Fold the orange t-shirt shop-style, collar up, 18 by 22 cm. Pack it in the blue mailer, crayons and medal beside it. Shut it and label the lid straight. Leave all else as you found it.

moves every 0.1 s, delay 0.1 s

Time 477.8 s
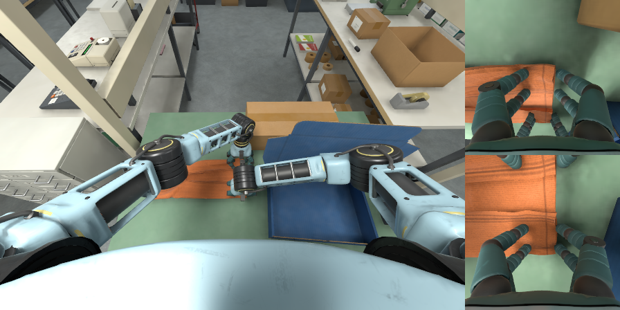C560 R510672306500598517600500500040t518472631i519528631m481528631r481473631e581590291 L509672336499599483600501501040t519528631i519472631m481472631r481528631e463587293 E500560

Rt500505500i500495500m500495500r500505500 L497502498t500495500r500496500
R498502499t500505500i500495500m500495500r500506500 L497502498t500495500i500505500m500504500r500496500
R498502499t500505500i500495500m500495500 L497502498t500495500i500505500m500504500r500496500
R498502499t500505500i500495500m500495500r500505500 L497502499t500495500m500504500r500496500
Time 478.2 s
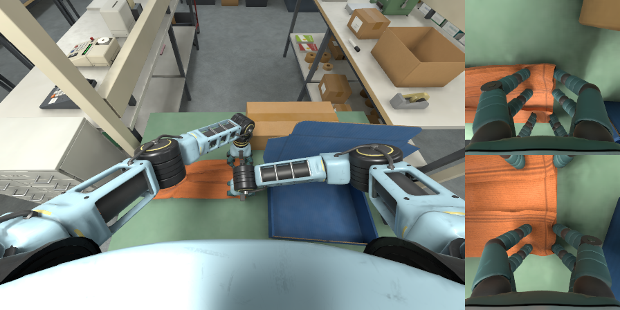C560 R510672306500598517600500500027t518478631i519522631m481522631r481476631e581590292 L509672336499599483600501501030t519521631i519475631m481477631r481524631e462588293 E500560

R498502499t500505500i500495500m500495500r500505500 L497502499t500495500i500504500m500504500r500496500
Rt500505500i500495500m500494500r500505500 L497502498t500495500i500504500m500504500r500496500
R498502500t500505500i500495500m500494500r500505500 L496502498t500495500i500504500m500504500r500496500
Rt500505500i500495500m500494500r500505500 Lt500495500i500499500m500504500r500496500
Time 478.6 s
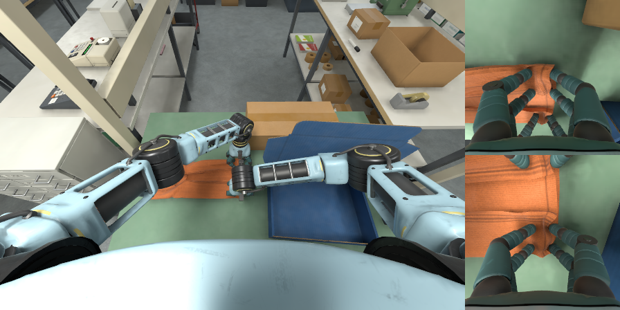C560 R509672306500598517600500500016t518484631i519516631m481516631r481479631e580590292 L508672336500599483600501501022t519516631i519478631m481482631r481519631e460588293 E500560

R498502499t500505500i500495500m500494500r500505500 L496502498t500495500m500504501r500496501
Rt500505500i500495500m500494500r500501500 Lt500494500m500504501r500496501
R498503499t500505500i500495500m500494500 L496502499499500499500t500494499m500505500r500496500
Rt500505500i500495500m500494500r500499500 L495502499t500494500m500506500r500495500
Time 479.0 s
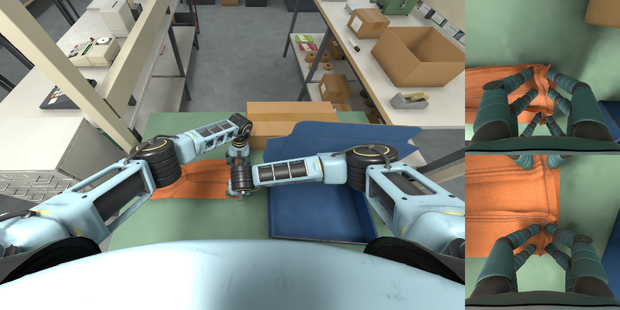C560 R508672306500599517600500500006t518490631i519511631m481511632r481481631e579591292 L507672336500599483600500501017t519512632i519479630m481485631r481516631e459588294 E500560

R497503499t500505500i500495500m500494499 L494502499t500494500m500506500r500494500
R497503500500499500500t500506500i500494500m500493499 L494502499t500494500m500506500
R496503500t500507499i500493499m500498499 L494503499t500493500m500506500r500494500
Rt500504498i500495498m500495498r500501500 L494503499m500507499r500494499
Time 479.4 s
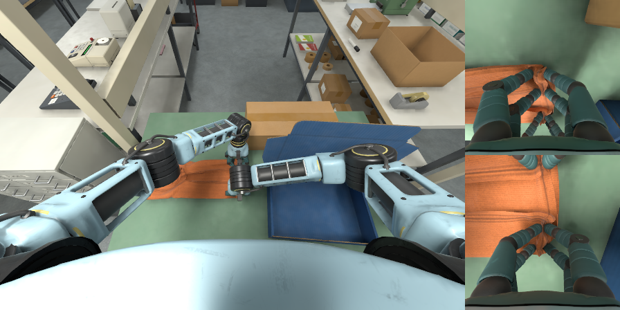C560 R507672306500599517600500500000t518493633i519510633m481509632r481481631e578591292 L506672336501599483600499500012t518507632i519479630m481491632r481511632e457589294 E500560

Rt500513493i500481490m500481491r500516495 Lt500497498m500507499r500493499
Rt500521487i500469480m500469481r500528487 Lt500497498i500498501m500508499r500492499
Rt500527483i500462473m500465475r500534481 Lt500491496i500505499m500510495r500490496
Rm500468477 L496503498t501482491i500518494m500523486r500477487
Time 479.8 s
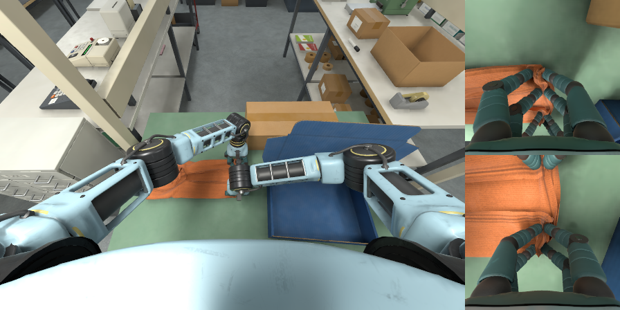C560 R507672306499599517600500501000t518493632i519509632m481503630r481485630e578591292 L506672336501599483600499500011t518505632i519479630m481493633r481510633e457589294 E500560

Rr500531482 Lt501476485i500529486m500534475r500466476
Lt500478485i500531484m500537472r500463473
Li500530485m500536473
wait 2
R498498499 L497498499
R498495499 L496495499
